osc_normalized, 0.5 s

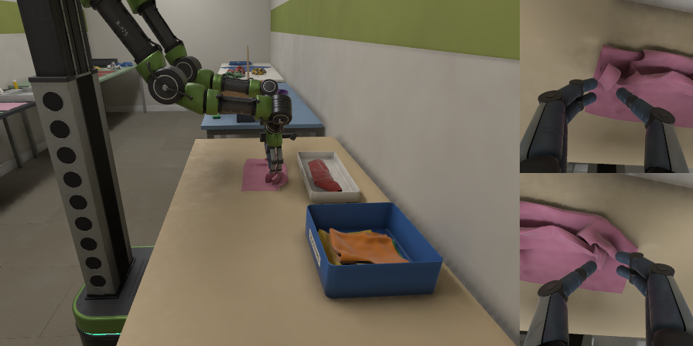R 596 -133 65, 0 0 -100, 22 -98 0, 26, tips 0 -22 145, 12 21 146, -12 21 146. L 602 78 62, 0 0 -100, 2 -100 0, 27, tips 0 23 145, 12 -21 146, -12 -21 146. Base. Camera 497 -1219 524, 4 91 -40, 100 -5 0

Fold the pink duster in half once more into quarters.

[-0.344, -0.108, 0.025, 0.000, -0.003, -0.228, 0.59, 0.000, 0.000, 0.000, 0.000, 0.000, 0.000, 0.000, 0.000, 0.000, -0.307, 0.059, 0.024, -0.001, -0.004, -0.159, 0.58, 0.000, 0.000, 0.000, 0.000, 0.000, 0.000, 0.000, 0.000, 0.000, 0.000, 0.000, 0.000]
